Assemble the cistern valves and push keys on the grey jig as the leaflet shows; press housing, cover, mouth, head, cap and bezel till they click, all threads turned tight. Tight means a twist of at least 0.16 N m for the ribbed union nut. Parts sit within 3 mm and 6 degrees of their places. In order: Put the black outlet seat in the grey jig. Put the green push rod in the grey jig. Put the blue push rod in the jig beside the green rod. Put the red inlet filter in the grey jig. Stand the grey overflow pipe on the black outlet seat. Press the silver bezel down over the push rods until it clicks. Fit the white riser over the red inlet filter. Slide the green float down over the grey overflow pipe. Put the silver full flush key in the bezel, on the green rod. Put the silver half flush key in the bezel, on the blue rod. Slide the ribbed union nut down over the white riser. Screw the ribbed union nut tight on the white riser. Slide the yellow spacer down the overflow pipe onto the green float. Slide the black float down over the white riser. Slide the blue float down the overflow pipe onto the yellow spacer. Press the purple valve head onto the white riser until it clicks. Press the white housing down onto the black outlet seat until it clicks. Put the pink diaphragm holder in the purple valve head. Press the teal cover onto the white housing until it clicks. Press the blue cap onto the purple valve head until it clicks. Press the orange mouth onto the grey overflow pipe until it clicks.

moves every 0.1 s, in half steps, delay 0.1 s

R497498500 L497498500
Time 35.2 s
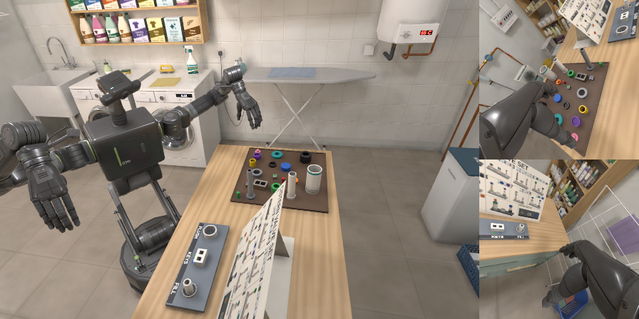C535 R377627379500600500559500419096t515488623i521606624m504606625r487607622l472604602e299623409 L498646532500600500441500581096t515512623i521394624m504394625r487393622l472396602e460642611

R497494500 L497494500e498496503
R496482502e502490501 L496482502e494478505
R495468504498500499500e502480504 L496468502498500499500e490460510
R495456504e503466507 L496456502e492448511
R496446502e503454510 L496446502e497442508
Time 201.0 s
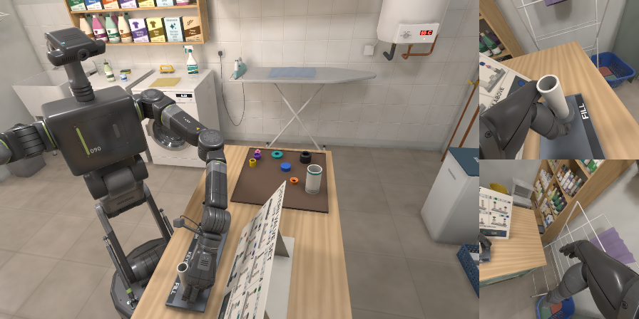C535 R383585329500600500559500419096t515488623i521606624m504606625r487607622l472604602e307582365 L450693360461592504511500599047t516486624i524424625m506424625r490458556l478459551e463632457

L497496500500514500500
L499496502
hold
Lt498481497i499506499r500499499
Lt499489499i500503500m500504499
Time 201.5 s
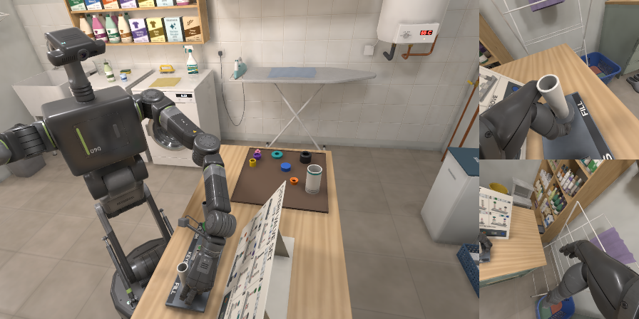C535 R383585329500600500559500419096t515488623i521606624m504606625r487607622l472604602e307582365 L450693360462592507517500599047t516486624i524424625m506424625r490457556l478459551e461632455

Lt500499500i500501500m500501500r500501500
Lt501501500i500499500m500499500r500501501
Lt500501500i500498500m500498500
L500498503500492500500t500501500i500497500m500497500
L501496506500478500500t500502500i500497500m500497500
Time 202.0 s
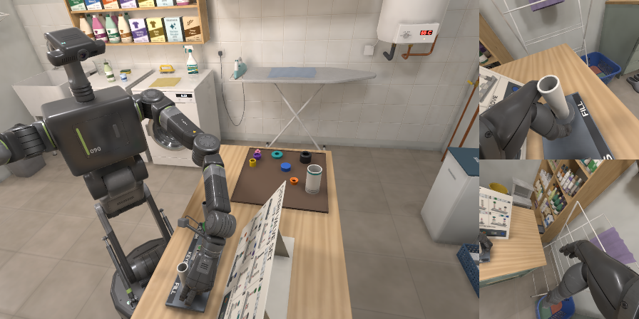C535 R383586328500600500559500419096t515488623i521606624m504606625r487607622l472604602e307582365 L450693360462592506515500599053t516490625i524422625m506422625r490458557l478459551e461632455

L501498508500462500500t500503500i500494500m500495500r500501502l501501502
L500498507500450500500t500502500m500495500r500501504l501502505
L500498507500446500500t499500500l500501504e536454528
L500496507500450500500t499498500r500501506
L499496509500454500500l500500502
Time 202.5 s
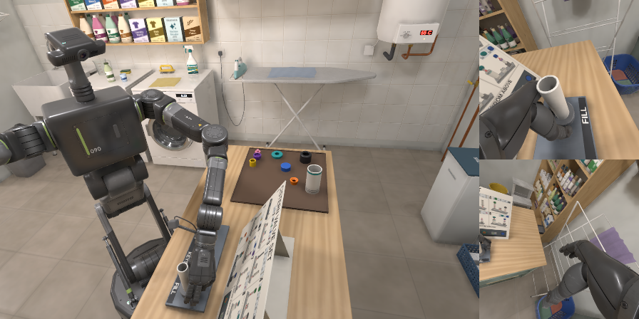C535 R383585329500600500559500419096t515488623i521606624m504606625r487607622l472604602e307583365 L450693360463592491476500597060t515491625i524416625m506416625r490459561l478460555e470624463

L495498507499458502500r500501504
L495498507499458502500l500500502e503486500
L498498506500452500500r500500502l500500502e501520508
L500498507500440500500
L498498506500422500500l501501502
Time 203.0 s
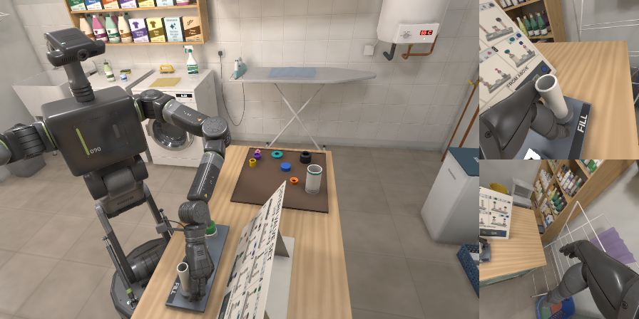C535 R383585328500600500559500419096t515488623i521606624m504606625r487607622l472604602e307583365 L450693361469592477439500580059t515490625i524416625m506416625r490460566l478460558e471623464

L497496505500406500500e466534466
L492496504498398499500
L490496503498398499500e433526432
L492498504500408500500e429522435
L492498504500426500500e433516442
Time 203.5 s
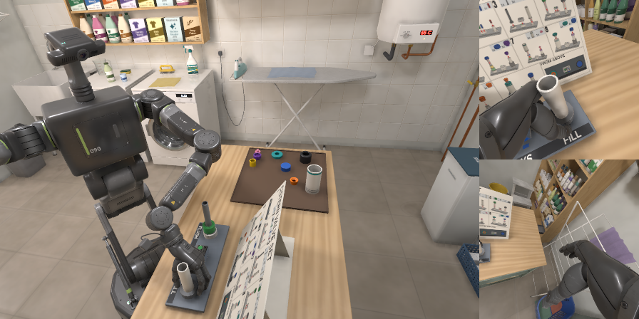C535 R383585328500600500559500419096t515488623i521606624m504606625r487607622l472604602e307582365 L449692361496592461401500510059t515490625i524416625m506416625r490460566l479461559e459630452

L497500505501458498500
hold
hold
hold
hold
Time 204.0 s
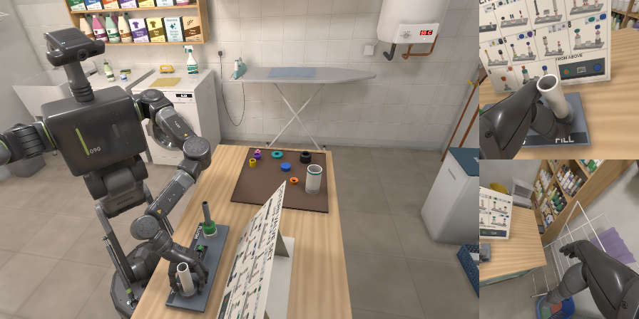C535 R383585329500600500559500419096t515488623i521606624m504606625r487607622l472604602e307582365 L449693361503592461400500492059t515490625i524416625m506416625r490460566l479461559e454631448

hold
Lt500496500i500504500m500504500
Lt500495500i500505500m500505500
Li500505500
L500498503500506500500t500496500i500505500m500505500
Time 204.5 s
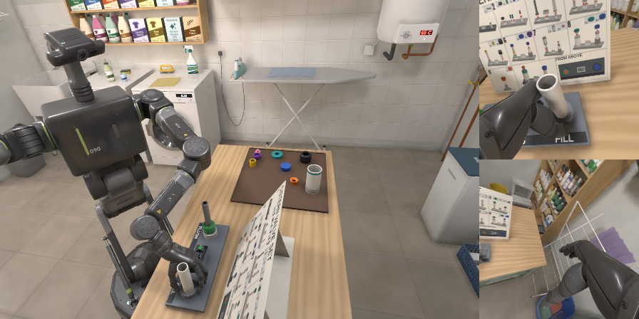C535 R383585328500600500559500419096t515488623i521606624m504606625r487607622l472604602e307582365 L449693361503592461400500492051t515487625i524420625m506420625r490460566l479461559e454631448

L503498502500532500500t500501500i500505500
L506498502499564502500t500498500i500501500m500501500
L507498500500594503500t500491499i499504500m500503500r500500498l500499499e574476565
L508498499500608500500t501483498i499506499m500505499r500500497l500500497
L507496497500604500500t501482497i499508499m500507498l501500497e552468552
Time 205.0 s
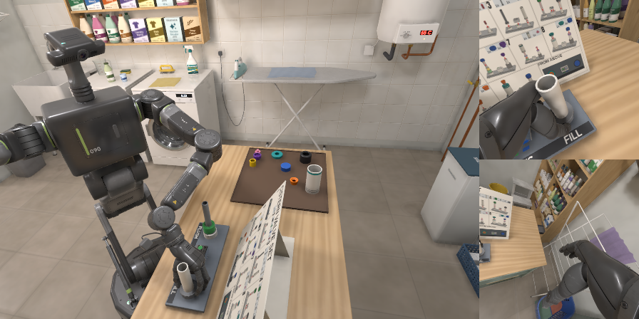C535 R383585329500600500559500419096t515488623i521606624m504606625r487607622l472604602e307583365 L450693361481592467413500548048t515486625i523422626m506422625r491460565l479461558e467627460

L504498498499592502500t501481497i499509499m500508498r500500497l501500497e532460528
L505498496499578502500i499510499m500509498r500500497
L502496497499562502500t500482497l500500498
L502496497499550502500r499500497l500500498
L502496497498544499500
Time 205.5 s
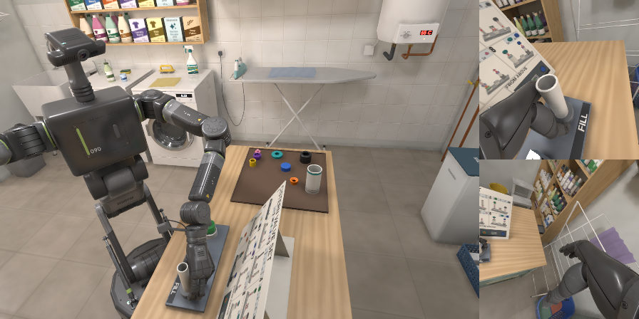C535 R383585328500600500559500419096t515488623i521606624m504606625r487607622l472604602e307583365 L450693361464592485458499591047t515485624i523423626m506423625r491460561l479461554e471620463

L502496497498544499500r500500497l500499498
L501496496498548499500
L501496496500552500500e470566486
L501496496500554500500i500507499m500506499r500499499l500499499
L502496497499552502500
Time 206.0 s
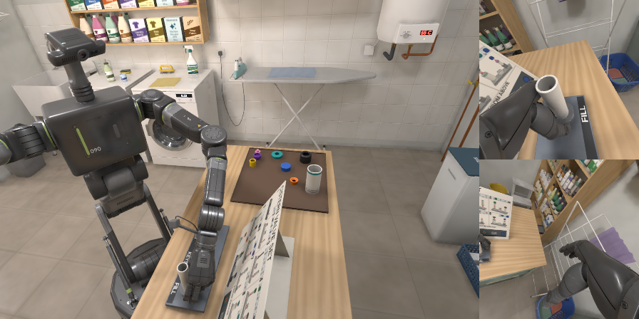C535 R383585329500600500559500419096t515488623i521606624m504606625r487607622l472604602e307582365 L450693360462592500499499600047t516487625i524424626m506424625r491460558l479460552e466631460

L500496497499540502500
L498496499499522502500t499480497r499499499l500499499
L499496502500508500500
hold
Lt498480497r500498499
